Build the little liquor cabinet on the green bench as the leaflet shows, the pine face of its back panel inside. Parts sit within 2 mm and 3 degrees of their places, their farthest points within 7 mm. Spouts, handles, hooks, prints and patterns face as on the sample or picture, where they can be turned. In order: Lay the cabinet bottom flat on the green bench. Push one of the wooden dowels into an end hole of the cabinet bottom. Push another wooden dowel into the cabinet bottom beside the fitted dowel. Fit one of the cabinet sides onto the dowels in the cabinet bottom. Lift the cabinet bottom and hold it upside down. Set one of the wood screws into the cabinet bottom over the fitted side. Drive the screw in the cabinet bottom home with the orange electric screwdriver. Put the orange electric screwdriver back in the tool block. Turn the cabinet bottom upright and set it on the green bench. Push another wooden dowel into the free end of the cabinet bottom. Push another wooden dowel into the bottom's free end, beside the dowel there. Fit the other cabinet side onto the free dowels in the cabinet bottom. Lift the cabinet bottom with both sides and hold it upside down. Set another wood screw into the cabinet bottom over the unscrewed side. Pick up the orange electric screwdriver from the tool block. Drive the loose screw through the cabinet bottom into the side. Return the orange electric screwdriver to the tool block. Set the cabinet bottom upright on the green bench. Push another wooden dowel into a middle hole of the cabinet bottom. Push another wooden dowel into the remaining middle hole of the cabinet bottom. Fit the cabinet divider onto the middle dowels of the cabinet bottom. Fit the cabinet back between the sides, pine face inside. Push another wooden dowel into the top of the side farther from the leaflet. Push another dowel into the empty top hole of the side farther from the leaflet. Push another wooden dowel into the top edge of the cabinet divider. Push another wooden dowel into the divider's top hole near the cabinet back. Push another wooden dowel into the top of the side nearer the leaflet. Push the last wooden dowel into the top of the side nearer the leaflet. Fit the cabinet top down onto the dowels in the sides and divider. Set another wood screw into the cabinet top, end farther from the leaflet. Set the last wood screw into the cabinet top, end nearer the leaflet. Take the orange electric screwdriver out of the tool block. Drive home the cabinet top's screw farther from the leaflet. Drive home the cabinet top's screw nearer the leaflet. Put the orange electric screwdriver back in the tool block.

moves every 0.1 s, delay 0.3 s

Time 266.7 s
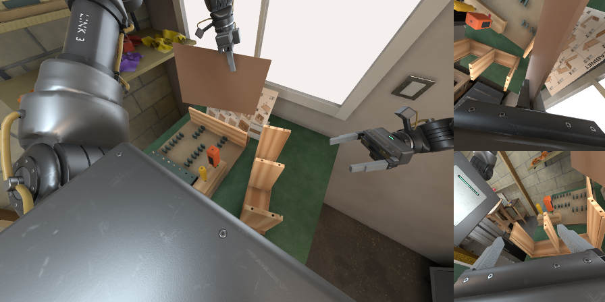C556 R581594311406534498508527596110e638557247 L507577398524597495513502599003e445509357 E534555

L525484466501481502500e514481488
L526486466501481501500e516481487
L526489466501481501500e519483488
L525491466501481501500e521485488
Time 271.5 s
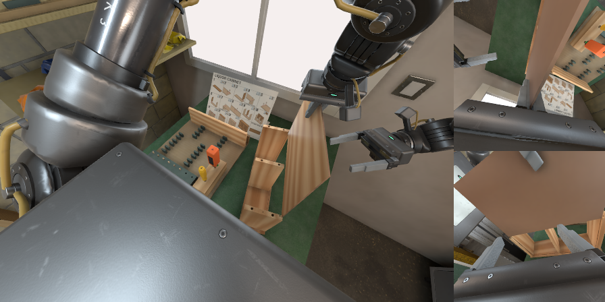C556 R581594311406534498508527596110e638557247 L558575331509596528404501529003e495489327 E534555

L500500499
L501501499500500501500
L502501499
L502501499501500501500
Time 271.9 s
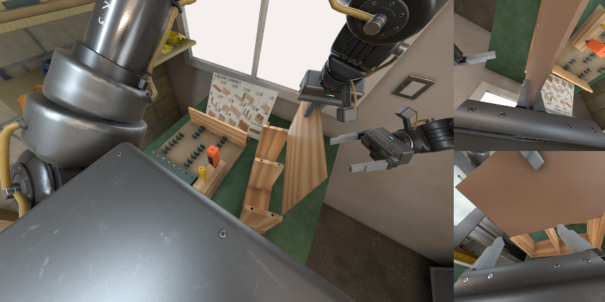C556 R581594311406534498508527596110e638557247 L557575332510595529404501528003e494489327 E534555

L501501499
L499501499501501500500
L499501499501501499500
L499500500
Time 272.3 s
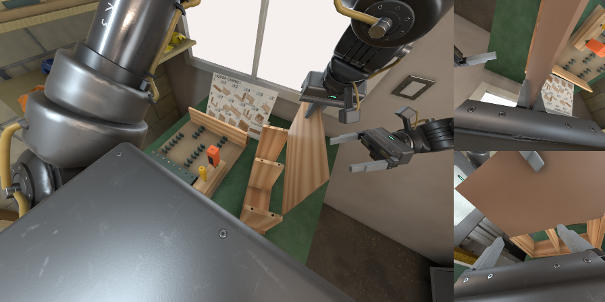C556 R581594311406534498508527596110e638557247 L558576331509595530404500528003e496489326 E534555

hold
L499500500
L499499500501501500500
hold
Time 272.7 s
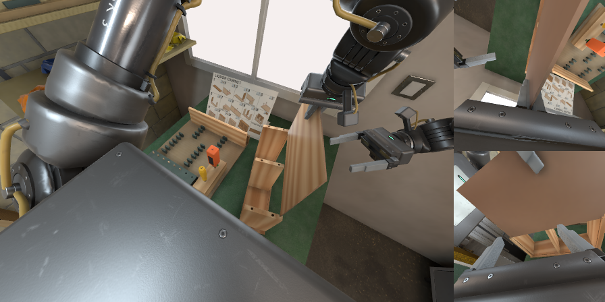C556 R581594311406534498508527596110e638557247 L558576331509595531404500529003e496489326 E534555

hold
L499499500501501500500
hold
L499499501
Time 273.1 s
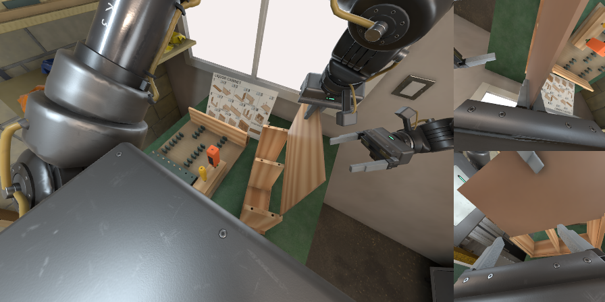C556 R581594311406534498508527596110e638557247 L558576331510595531405500530003e495489327 E534555

L499500501501501500500
L499500500
hold
L500499499501500500500
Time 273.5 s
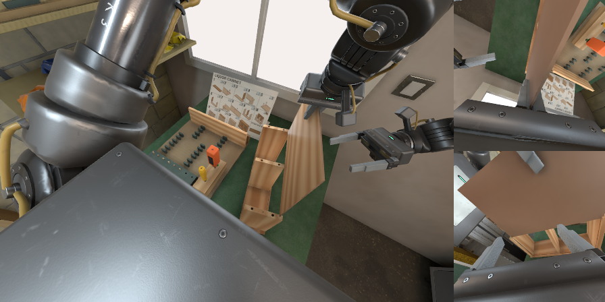C556 R581594311406534498508527596110e638557247 L557576331510595531405500530003e495489327 E534555

L500499498
L500500498
L500500497501500500500
hold
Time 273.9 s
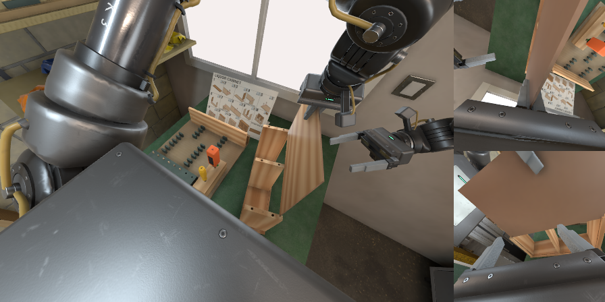C556 R581594311406534498508527596110e638557247 L557577331510595531405500530003e495489327 E534555

hold
hold
L499504499
L499509499
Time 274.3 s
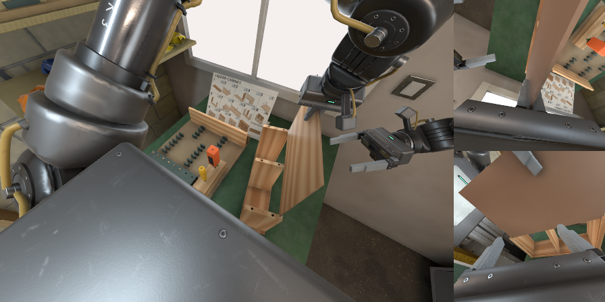C556 R581594311406534498508527596110e638557247 L557577330510594532405500530003e496489326 E534555

L499514499
L500517500e506507502
L500523500
L500528499
L499532499
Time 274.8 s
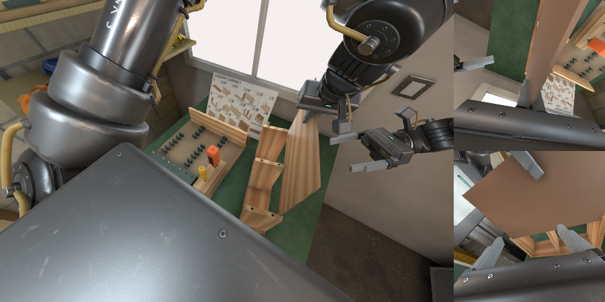C556 R581594311406534498508527596110e638557247 L557580330510594532405500530003e497491327 E534555

L499533500
L500533500
L500532499
L500533499
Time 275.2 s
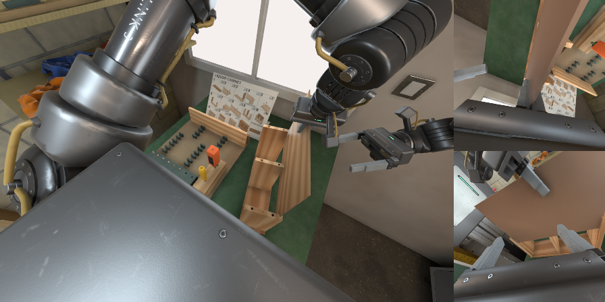C556 R581594311406534498508527596110e638557247 L557591330510594533405500530003e501497329 E534555

L499532499e512521504
L499533500e512521503
L500532500
L500532500
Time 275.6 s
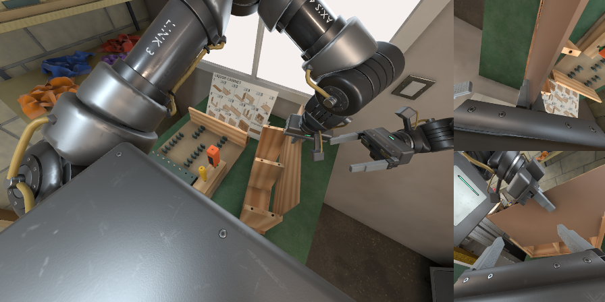C556 R581594311406534498508527596110e638557247 L557605330510594533405500530003e506506332 E534555

L499531499
L499532499
L500532499e508530506
L500528500e505532508
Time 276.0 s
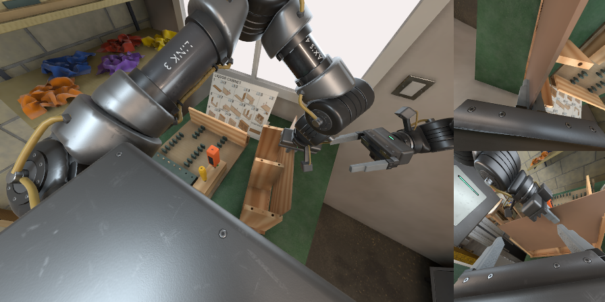C556 R581594311406534498508527596110e638557247 L557619330510594533405500530003e511515334 E534555

L499523500e503528507
L499515500e502516503
L499509499
L500506499
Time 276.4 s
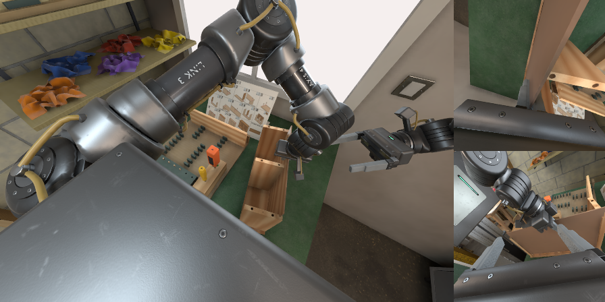C556 R581594311406534498508527596110e638557247 L557632330510594533405500530003e514528336 E534555

L500506499
L500506500
L500505500
L500503500
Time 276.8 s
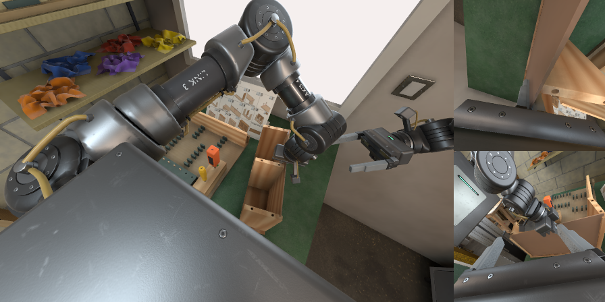C556 R581594311406534498508527596110e638557247 L557638330510594532405500530003e515533337 E534555

hold
hold
hold
L499501499
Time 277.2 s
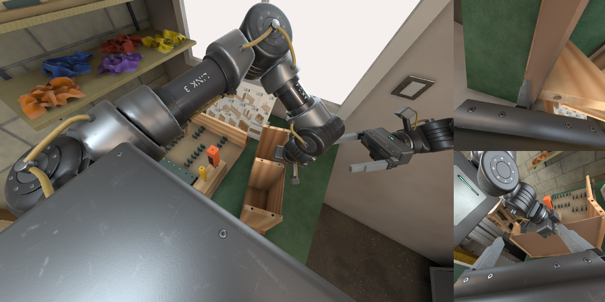C556 R581594311406534498508527596110e638557247 L558639330510594533405500530003e515534337 E534555

L499500500500500500521
hold
hold
hold
L500498500
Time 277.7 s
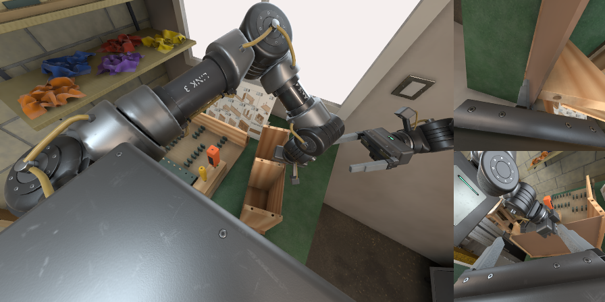C556 R581594311406534498508527596110e638557247 L557639330510594533405500530007e515534337 E534555

L500489500
L500477500
L500463499
L498453499500500500497
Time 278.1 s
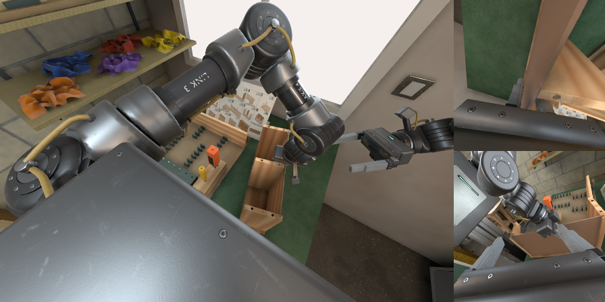C556 R581594311406534498508527596110e638557247 L557639330510594532405500530024e515534337 E534555

L493448502498498500497e480459501
L486449506495496500497e470459507
L477453510493494499500
L469458514492493499500
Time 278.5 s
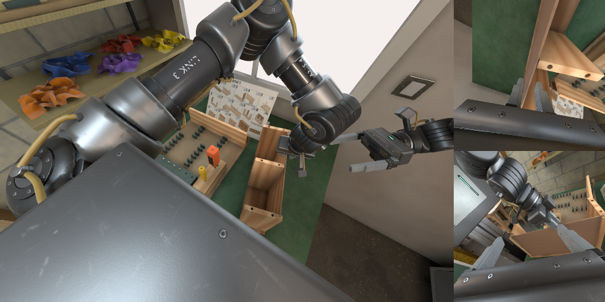C556 R581594311406534498508527596110e638557247 L557623330510594532405500530021e512524337 E534555

L462463517491492499500
L458469517491492499500
L454476517491492499500
L451482517491491499500
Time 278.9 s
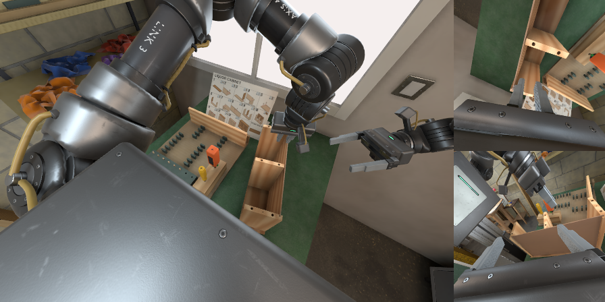C556 R581594311406534498508527596110e638557247 L547604335509597524402504521021e496509342 E534555

L448491517491491499500e436499517
L447497516491492499500
L446504515492492500500
L447510513492492500500
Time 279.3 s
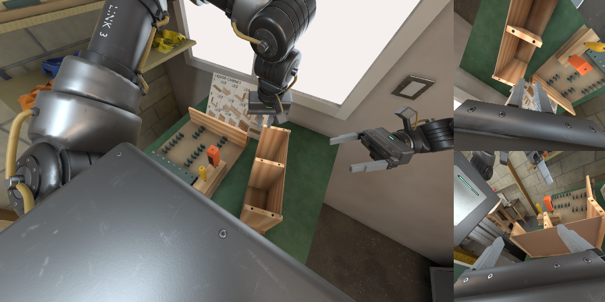C556 R581594311406534498508527596110e638557247 L528595342509599513401508508021e471504352 E534555

L448516511493492500500
L450521509493492499500
L452525507493492499500e448525501
L453529506493492500500
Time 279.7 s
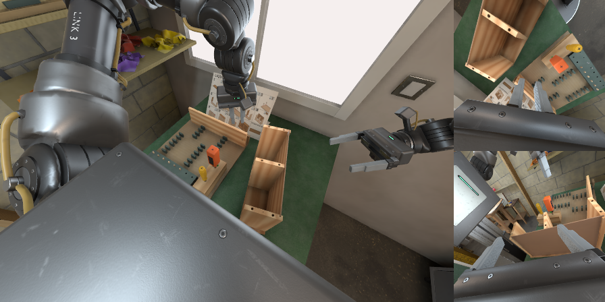C556 R581594311406534498508527596110e638557247 L506597347509600502401510496021e445508357 E534555

L455531504494492500500
L457535502494492500500
L459537500495492500500
L461539499495492500500
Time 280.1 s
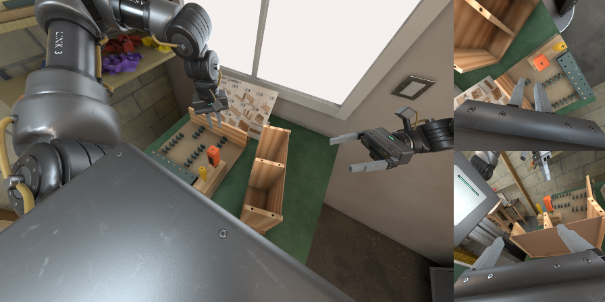C556 R581594311406534498508527596110e638557247 L486608350511599493402510484021e423519358 E534555

L462541497495492500500
L464541496495492500500
L466543494495492500500e468535486
L467544493495491500500e471535484
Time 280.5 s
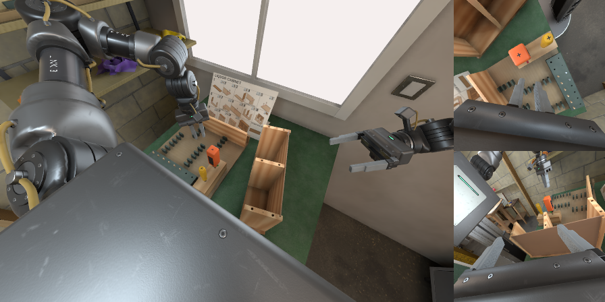C556 R581594311406534498508527596110e638557247 L470623350512598487404508472021e406533355 E534555

L468546492495491500500
L471546491496491500500
L473545490496491500500
L474547489496491500500
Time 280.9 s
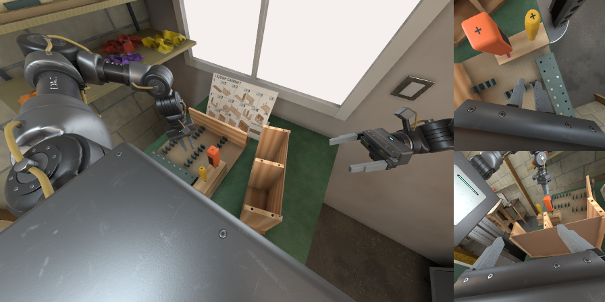C556 R581594311406534498508527596110e638557247 L456642348515597481409506460021e393547349 E534555

L478546491496492501500e494520493
L481543492497492501500
L486533494498494501500
L491522496499496500500
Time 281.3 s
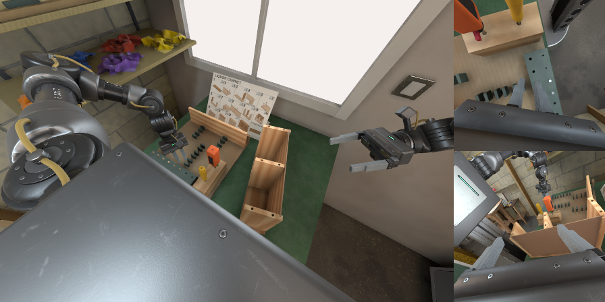C556 R581594311406534498508527596110e638557247 L445661344517596477414503449021e387555345 E534555

L496510498
L498504498500499500500
L500500499
hold
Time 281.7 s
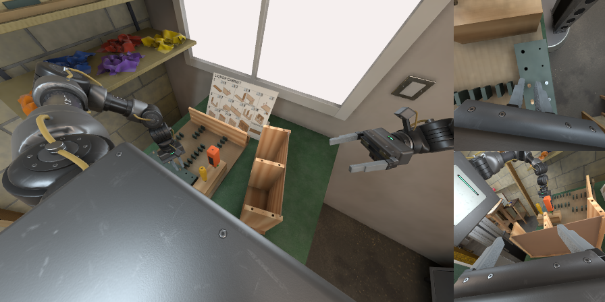C556 R581594311406534498508527596110e638557247 L439674342518595475418500442021e387562344 E534555

hold
L499505501
L498511502
L498514502
L499511501
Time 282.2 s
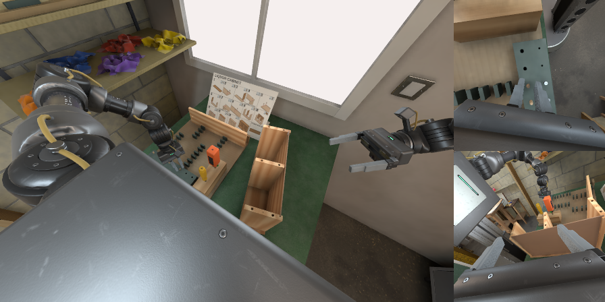C556 R581594311406534498508527596110e638557247 L439674342518595475419500442021e387562344 E534555

L499507500
hold
L500500500
L500499500500500500479
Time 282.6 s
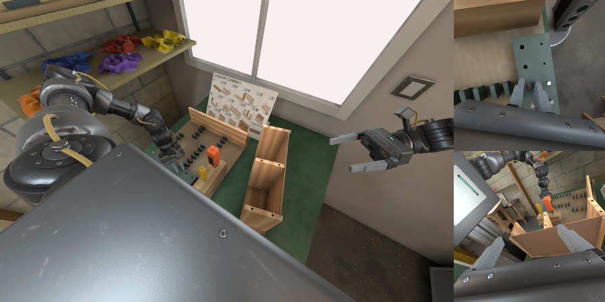C556 R581594311406534498508527596110e638557247 L439679342518595475419500442021e389564345 E534555

hold
L500500500
hold
hold
hold
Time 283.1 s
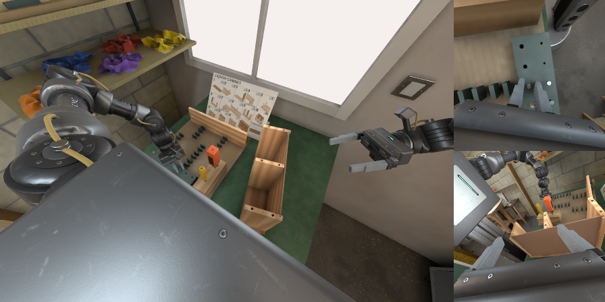C556 R581594311406534498508527596110e638557247 L438679342518595475419500442014e389565345 E534555

L500499500
L500493500
L500485500
L501478500
L503474501500501500500
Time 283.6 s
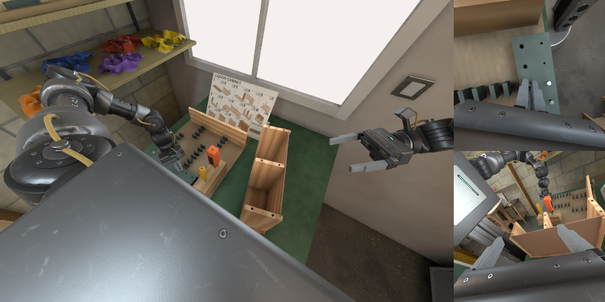C556 R581594311406534498508527596110e638557247 L438679342518595475419500442006e389565345 E534555

L512470507500503500500
L523467514500506500500
L533463520500508500500e520488518
L537462521500509501500
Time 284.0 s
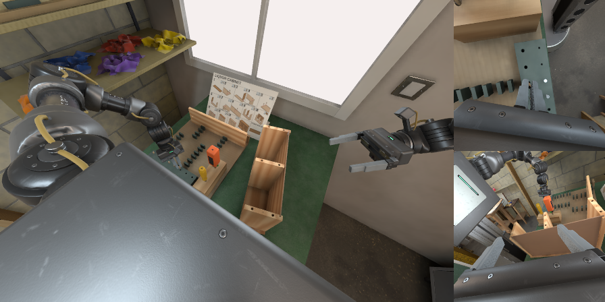C556 R581594311406534498508527596110e638557247 L439670343518595475418500443006e386561343 E534555

L539462519501509501500
L541462517501509501500
L542462514501509500500
L543463512500509500500
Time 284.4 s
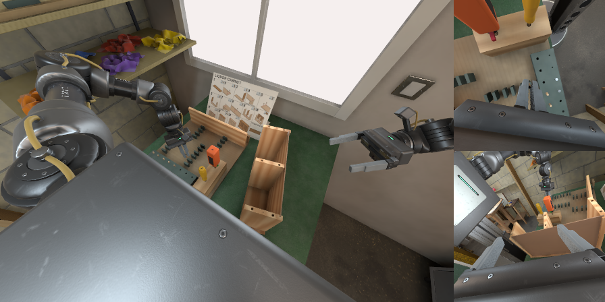C556 R581594311406534498508527596110e638557247 L452654350515595474412500452006e392556348 E534555

L544465509500509500500
L546465506500509501500e546479518
L547467501500509501500e545477516
L549467496501510500500e550473512
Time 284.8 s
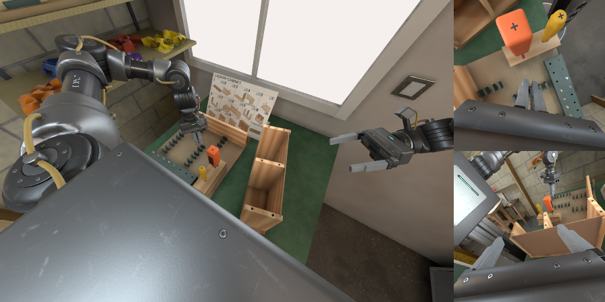C556 R581594311406534498508527596110e638557247 L470639356511596473407501464006e406551357 E534555

L549470490500509500500e548472509
L548472485500509500500e550473505
L547475478500509500500
L546478472500509500500
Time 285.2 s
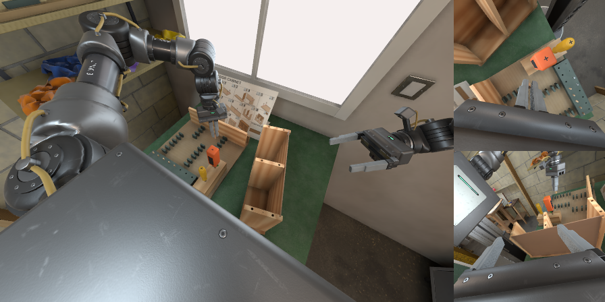C556 R581594311406534498508527596110e638557247 L489625356507596473403500477006e425541364 E534555

L542482465499509500500
L537487458499509500500
L532491452499510499500
L526494448500510499500
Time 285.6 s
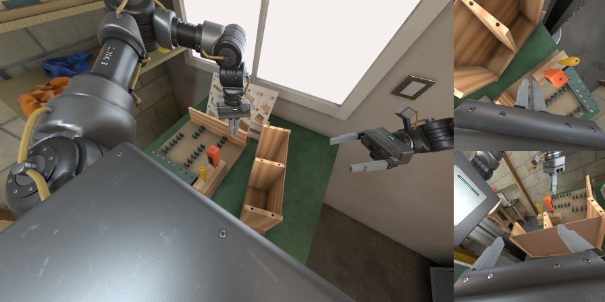C556 R581594311406534498508527596110e638557247 L508615347503596473401500489006e445532365 E534555

L519497446499509500500e538496493
L514499443499509500500e537496492
L508502442499509500500
L502504441499509500500
